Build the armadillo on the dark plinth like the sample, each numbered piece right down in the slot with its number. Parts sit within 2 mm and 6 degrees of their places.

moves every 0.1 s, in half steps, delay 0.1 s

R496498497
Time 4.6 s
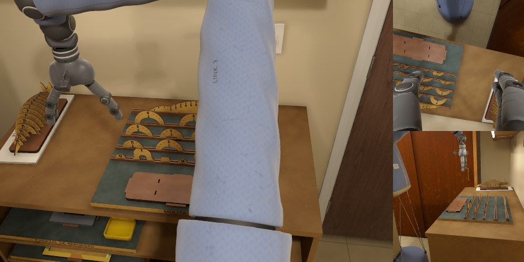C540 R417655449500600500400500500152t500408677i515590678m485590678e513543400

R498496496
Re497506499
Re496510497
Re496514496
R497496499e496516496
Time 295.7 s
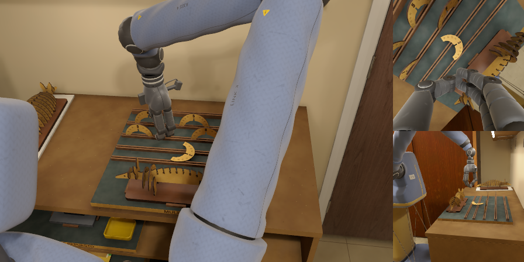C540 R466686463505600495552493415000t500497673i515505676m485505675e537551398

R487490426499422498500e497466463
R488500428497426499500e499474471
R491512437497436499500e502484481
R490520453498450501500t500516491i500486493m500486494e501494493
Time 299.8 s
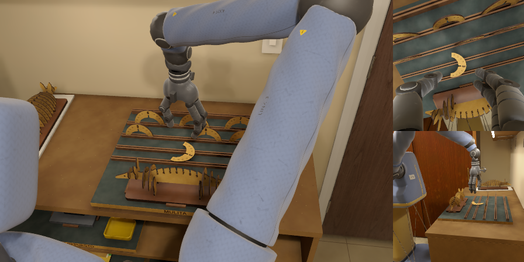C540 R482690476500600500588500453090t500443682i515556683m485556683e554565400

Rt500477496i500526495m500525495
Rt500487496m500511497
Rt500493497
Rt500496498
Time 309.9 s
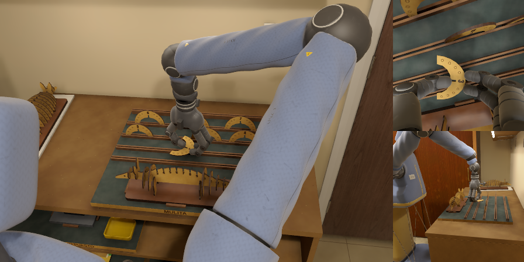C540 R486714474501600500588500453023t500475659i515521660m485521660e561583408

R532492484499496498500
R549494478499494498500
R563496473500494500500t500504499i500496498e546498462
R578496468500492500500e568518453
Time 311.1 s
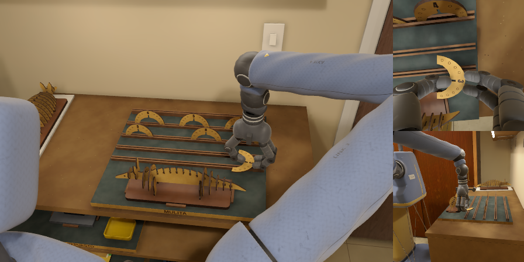C540 R537713453501600500595499470023t500475660i515520660m485520660e597588374

R601496456498488496500e551520423
R599496457499488498500e546520423
R600496459499490498500
R597496461498490496500
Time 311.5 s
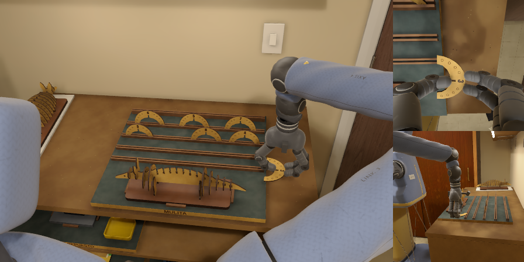C540 R559713444501600499598499478023t500475660i515520660m485520660e608593357

R590498461498490496500
R580496467499492498500e527524442
R568496470499494498500e521518452
R553494476498494496500
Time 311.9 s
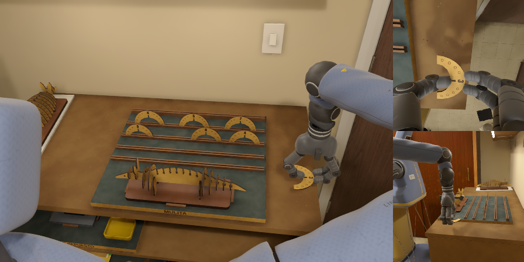C540 R579713436501600499599498485023t500475660i515520660m485520660e616599341

R538496483
R523498488499498498500
R512502492
R504518496
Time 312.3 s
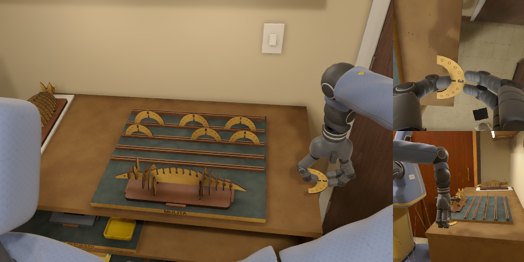C540 R586713433502600498599498488023t500475660i515520660m485520660e619601335

R501534497
R499544498
R497544499
R497536499e509534504
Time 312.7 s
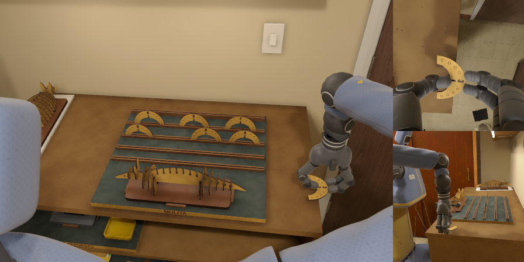C540 R587721433503600498599497488023t500475660i515520660m485520660e620604336

R497522499e509534500
R499510498
hold
hold
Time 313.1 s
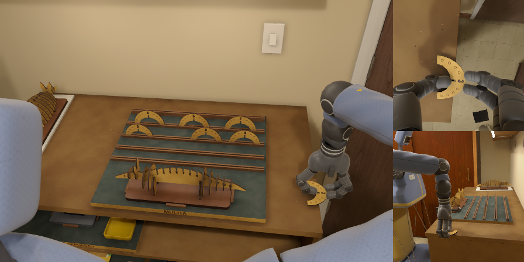C540 R587726433503600498599497488023t500475660i515520660m485520660e621609337

hold
R497496499
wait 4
R495498498
R493500499
R495502498
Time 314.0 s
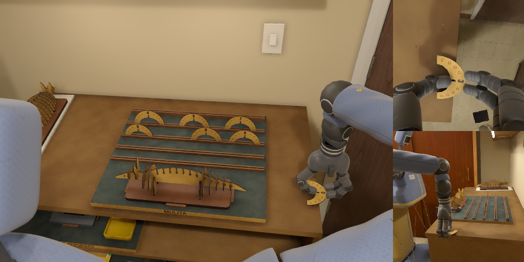C540 R587726433503600498599497488023t500475660i515520660m485520660e621609337

R497504499
R497504499
hold
R496500497
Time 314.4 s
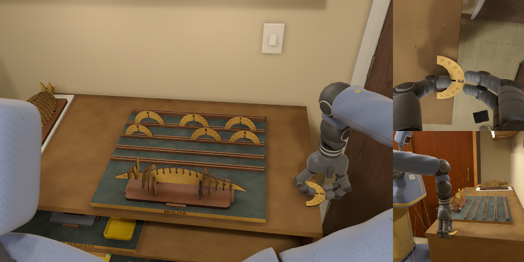C540 R587728433503600498599497488023t500475660i515520660m485520660e621610338

R496502497
R497504499
R499496498
hold
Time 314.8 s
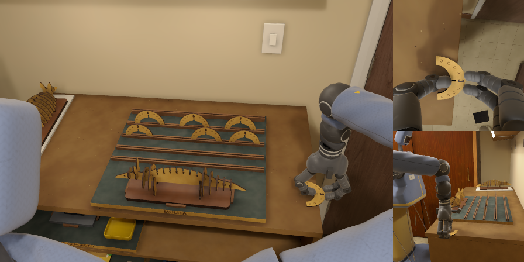C540 R586728433502600498599497488023t500475659i515520660m485520660e621610338

hold
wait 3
Rt500503499i500498499m500497499
Rt500501500i500499500m500499500
Rt500499500i500501500m500501500
